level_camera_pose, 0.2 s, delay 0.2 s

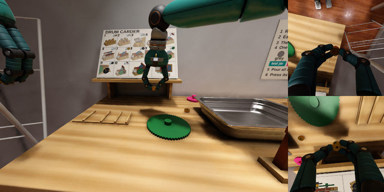R 44 92 440, -3 97 22, -99 -5 9, 14, tips 0 -16 145, 12 16 146, -12 14 147. L -276 22 207, 1 100 2, -100 1 -6, 13, tips 0 15 145, 12 -15 146, -12 -15 146. Base. Head -12 17. Camera 1083, 0 30 96, 100 0 0
R511523360497597522401495509014t500500500i500500500m500500500 L431505302501600502400501494013t500500500i500500500m500500500 B500500500 E500500

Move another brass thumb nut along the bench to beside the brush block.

R529519347497598522401495509000t500519491i500484494m500485494 L431505302501600502400501494000t500482492i500516493m500516494
